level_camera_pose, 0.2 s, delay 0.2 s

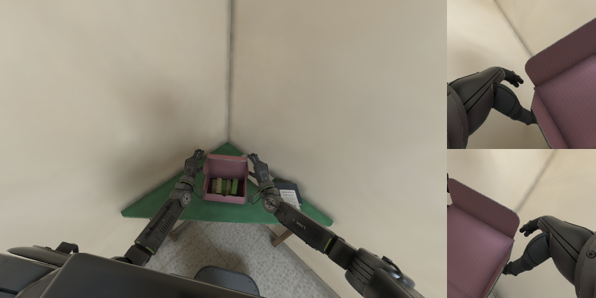R 127 564 423, -29 49 82, -3 -86 50, 73, tips 16 -4 104, 20 82 106, 5 81 105, -8 34 55, -18 33 50. L -106 565 452, 30 45 84, -1 88 -47, 71, tips 17 2 105, 20 -81 105, 6 -82 105, -8 -34 55, -18 -33 50. Base. Camera 771, 0 73 68, 100 0 0
R532641356471549582497414550073t500500500i500500500m500500500r500500500l500500500 L473641363530545584499588453071t500500500i500500500m500500500r500500500l500500500 B500500500

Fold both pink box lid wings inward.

R528641357461558571485419557071t498502500 L480641359544556570482582445072t497501499
